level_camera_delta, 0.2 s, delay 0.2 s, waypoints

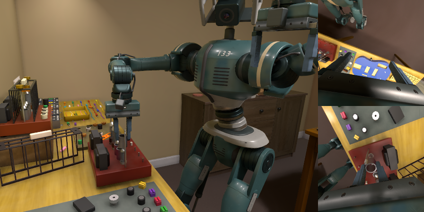R -118 295 723, 0 100 0, -95 0 -31, 29. L 273 28 519, 0 100 0, 56 0 -83, 110. Base. Camera 437, 1 25 97, 100 -2 0

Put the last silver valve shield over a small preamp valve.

R500505500500500500499 B500500500
